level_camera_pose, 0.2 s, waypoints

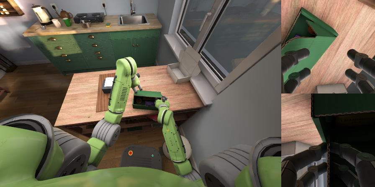R 155 626 385, 9 57 81, -99 -4 14, 0, tips 19 -5 146, 18 7 146, -18 6 146, -18 -6 146. L -37 509 420, 10 93 35, -49 -26 83, 60, tips 19 38 147, 18 -38 147, -18 -38 147, -18 38 147. Base. Camera 1533, 0 82 57, 100 0 0
R539657346509557581401496514000t500500500i500500500m500500500r500500500 L491627355510593535451474583060t500500500i500500500m500500500r500500500 B500500500

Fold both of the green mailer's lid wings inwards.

R539657346509557582401496514001t500520489i500472484m500473484r500527484 L499625357509594534465471589060
